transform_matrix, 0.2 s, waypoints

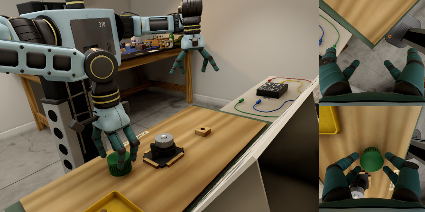R 381 -278 53, 0 0 -100, -96 27 0, 55, tips 19 -36 131, 19 36 131, -19 35 131, -19 -35 131. L 429 153 158, 0 -1 -100, -91 -42 0, 112, tips 19 83 123, 19 -82 123, -19 -39 131, -19 38 131. Base. Camera 702 -604 346, -47 80 -37, 88 46 -10
right matrix: -0.270 -0.963 -0.002 0.381 -0.963 0.270 -0.001 -0.278 0.001 0.001 -1.000 0.053; gripper: 0.055; thumb: 0.019 -0.036 0.131; index: 0.019 0.036 0.131; middle: -0.019 0.035 0.131; ring: -0.019 -0.035 0.131
left matrix: 0.420 -0.907 -0.001 0.429 -0.907 -0.420 -0.006 0.153 0.005 0.003 -1.000 0.158; gripper: 0.112; thumb: 0.019 0.083 0.123; index: 0.019 -0.082 0.123; middle: -0.019 -0.039 0.131; ring: -0.019 0.038 0.131
base: 0.000 0.000 0.000

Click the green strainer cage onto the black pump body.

right matrix: -0.271 -0.963 0.000 0.381 -0.963 0.271 0.000 -0.278 0.000 0.000 -1.000 0.035; thumb: 0.019 -0.035 0.131; index: 0.019 0.035 0.131
left matrix: 0.420 -0.908 -0.001 0.428 -0.908 -0.420 -0.006 0.153 0.005 0.003 -1.000 0.158; thumb: 0.019 0.082 0.123; middle: -0.019 -0.038 0.131
